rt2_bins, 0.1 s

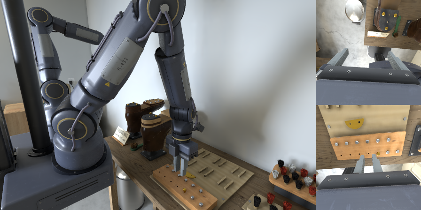R 341 -324 89, 0 0 -100, -1 -100 0, 21. L 363 257 341, 0 0 -100, 0 -100 0, 110. Base. Camera -43 -671 473, 61 75 -27, 78 -63 0

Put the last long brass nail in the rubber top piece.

0 125 120 119 128 128 128 207 128 128 128 128 128 128 0 128 128 128
